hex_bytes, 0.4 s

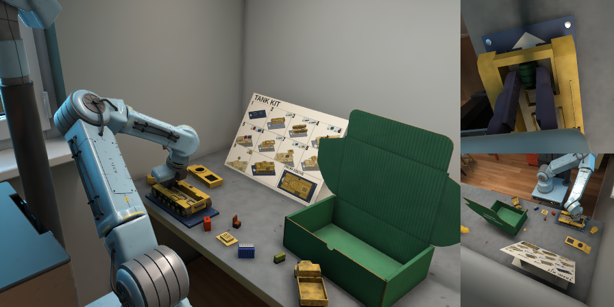R -186 611 1116, -29 91 31, 73 0 68, 19. Camera 663, 1 41 91, 100 -1 0

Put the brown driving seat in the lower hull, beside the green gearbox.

83080A749800800800BBD
